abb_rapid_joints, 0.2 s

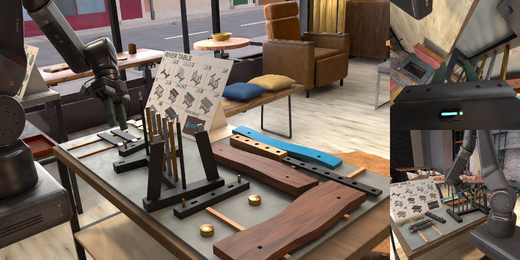R joints -22 28 119 -33 64 101, 353 -57 190, -20 -60 -77, 78 39 -50, 40. Torso joints 492. Base. Camera -71 -1003 532, 55 76 -35, 79 -60 -8
MoveAbsJ [-22.0,28.2,119.2,-32.6,64.4,101.1], vmax, fine, tool0;
g_MoveTo 39.9;
Set_torso [491.9];
Set_base [0.0,0.0,0.0];

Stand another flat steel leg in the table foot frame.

MoveAbsJ [-32.0,31.5,118.3,-29.7,65.9,88.4], vmax, fine, tool0;
